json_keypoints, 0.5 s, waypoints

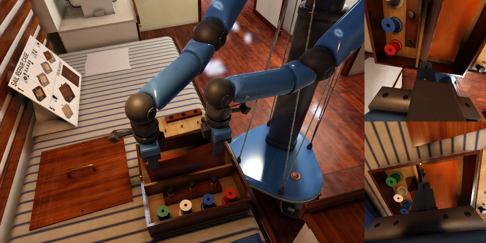R 714 -248 871, 0 -1 -100, -69 -72 1, 2. L 571 -109 871, -1 0 -100, -69 -72 0, 2. Base. Camera 1026 101 1484, -58 -42 -70, -54 84 -7
{"right": {"points": [714.7, -247.4, 990.9, 722.2, -240.2, 870.9, 706.7, -256.5, 871.0]}, "left": {"points": [572.4, -109.1, 991.3, 563.4, -116.6, 871.3, 578.9, -100.4, 871.2]}, "base": [0.0, 0.0, 0.000]}

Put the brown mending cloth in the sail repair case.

{"right": {"points": [661.4, -302.5, 925.8, 675.5, -289.5, 806.8, 659.6, -306.1, 805.3]}, "left": {"points": [518.8, -164.9, 926.2, 516.2, -166.9, 805.7, 531.9, -150.6, 807.3]}}
